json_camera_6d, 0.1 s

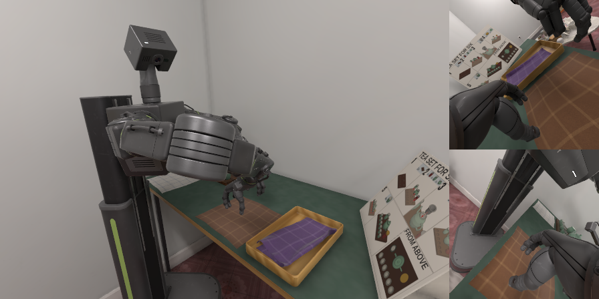R 33 196 690, 7 96 26, -65 -15 74, 50, tips 12 8 104, 20 70 106, 5 71 106, -9 33 56, -18 33 50. L 119 169 852, 6 96 27, -65 -16 74, 50, tips 13 -8 105, 20 -71 105, 5 -71 106, -8 -34 56, -18 -33 50. Base. Camera 483, -6 -96 -27
{"right": {"position": [0.033, 0.196, 0.690], "rotation": [-0.753, 0.221, -0.620, -0.654, -0.150, 0.741], "gripper": 0.050, "thumb": [0.012, 0.008, 0.104], "index": [0.020, 0.070, 0.106], "middle": [0.005, 0.071, 0.106], "ring": [-0.009, 0.033, 0.056], "little": [-0.018, 0.033, 0.050]}, "left": {"position": [0.119, 0.169, 0.852], "rotation": [-0.756, 0.218, -0.617, -0.652, -0.165, 0.740], "gripper": 0.050, "thumb": [0.013, -0.008, 0.105], "index": [0.020, -0.071, 0.105], "middle": [0.005, -0.071, 0.106], "ring": [-0.008, -0.034, 0.056], "little": [-0.018, -0.033, 0.050]}, "base": [0.000, 0.000, 0.000]}

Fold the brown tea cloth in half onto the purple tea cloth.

{"right": {"position": [-0.004, 0.216, 0.732], "rotation": [-0.753, 0.222, -0.620, -0.655, -0.159, 0.739], "gripper": 0.050, "thumb": [0.012, 0.008, 0.104], "index": [0.020, 0.071, 0.106], "middle": [0.005, 0.071, 0.106], "ring": [-0.009, 0.033, 0.056], "little": [-0.018, 0.033, 0.050]}, "left": {"position": [0.125, 0.190, 0.875], "rotation": [-0.755, 0.219, -0.618, -0.653, -0.166, 0.739], "gripper": 0.050, "thumb": [0.013, -0.008, 0.105], "index": [0.020, -0.071, 0.105], "middle": [0.005, -0.071, 0.106], "ring": [-0.008, -0.034, 0.056], "little": [-0.017, -0.033, 0.049]}, "base": [0.000, 0.000, 0.000]}
